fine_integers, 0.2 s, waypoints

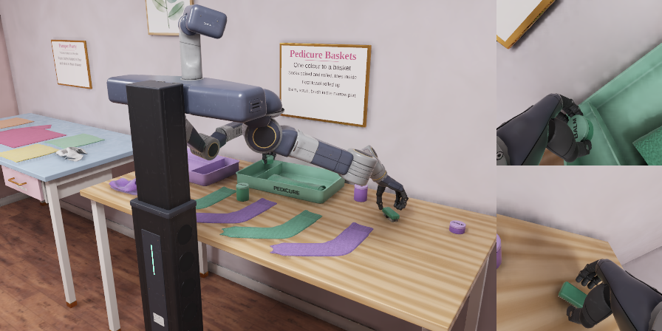R 637 -399 48, 0 0 -100, 75 -66 0, 48, tips 15 16 124, 21 78 125, 4 79 125, -12 79 122, -28 81 109. L 750 227 89, 5 0 -100, -100 -5 -5, 44, tips 15 -17 124, 21 -75 125, 4 -77 125, -13 -70 121, -27 -72 109. Base. Camera -917 -931 751, 75 58 -32, 60 -80 -2
63693,-39932,4762,28594,13005,4,4754,1493,1569,12400,2085,7788,12533,389,7857,12508,-1236,7942,12193,-2804,8098,10891,74982,22685,8920,-22507,21353,-550,4441,1488,-1686,12414,2124,-7509,12516,394,-7745,12548,-1277,-6987,12142,-2747,-7217,10937,0,0,0

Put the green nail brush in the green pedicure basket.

63687,-39939,4716,28595,13005,6,4792,1504,1536,12403,2083,7791,12517,385,7814,12523,-1239,7922,12191,-2800,8081,10893,75043,22687,8841,-22500,21354,-550,2942,1633,-3685,12012,2039,-6322,12309,372,-6929,12319,-1245,-6804,12074,-2741,-7203,10936,3,-16,-1
